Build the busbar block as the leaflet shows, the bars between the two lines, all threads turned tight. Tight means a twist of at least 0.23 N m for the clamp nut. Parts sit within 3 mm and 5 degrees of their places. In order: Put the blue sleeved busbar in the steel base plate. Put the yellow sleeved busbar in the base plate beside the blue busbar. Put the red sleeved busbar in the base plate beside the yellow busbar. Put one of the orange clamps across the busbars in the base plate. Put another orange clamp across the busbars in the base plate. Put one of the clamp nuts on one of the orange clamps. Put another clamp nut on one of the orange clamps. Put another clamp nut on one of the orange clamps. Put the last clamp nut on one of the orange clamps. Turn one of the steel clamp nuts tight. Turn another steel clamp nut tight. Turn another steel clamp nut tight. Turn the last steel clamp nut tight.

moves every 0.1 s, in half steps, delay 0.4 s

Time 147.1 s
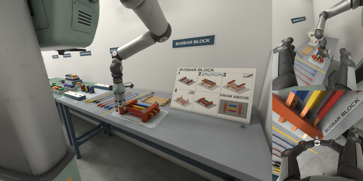C517 R466578429501600500514500401012t500483628i523589640m500513630r477589640e531476411 L406484447598515488486514402126t500576645i523426647m500426647r477426647e307497389

R505500497
hold
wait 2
R501502498
R504506499
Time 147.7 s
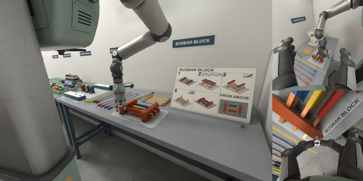C517 R467578429501600500514500401012t500483628i523589640m500513630r477589640e531476411 L406484447598515488486514402126t500576645i523426647m500426647r477426647e307497389

R506508499
R506508499
R504510499
R504510499
R501510498
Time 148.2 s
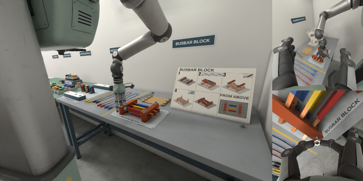C517 R467579429500600500514500401012t500483628i523589640m500513630r477589640e531476411 L406484447598515488486514402126t500576645i523426647m500426647r477426647e307497389

R501512498t500505498m500490495
R501496498
hold
R501498498
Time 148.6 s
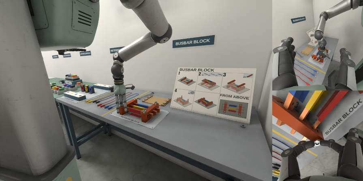C517 R468581429501600500514500401012t500484628i523589640m500513630r477589640e531477411 L406484447598515488486514402126t500576645i523426647m500426647r477426647e307497389

hold
hold
hold
R503500497500508502500
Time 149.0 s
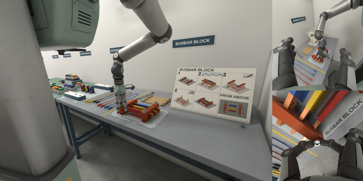C517 R468581429501600500514500401012t500483628i523589640m500513630r477589640e531477411 L406484448598515488486514402126t500576645i523426647m500426647r477426647e307497389

R503500497500522502500
R501500498500548500500
R497502497500572500500
R498502499500586500500
R500502500500592502500e500516492
